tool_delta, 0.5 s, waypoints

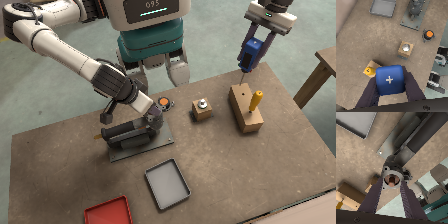R -93 640 392, 25 93 28, -74 -1 67, 42. L 229 575 521, -27 92 -30, -74 0 67, 42. Camera 854, -5 86 50, 100 6 0

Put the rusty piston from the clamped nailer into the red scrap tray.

R500500507501500500460 L500500499500500500490
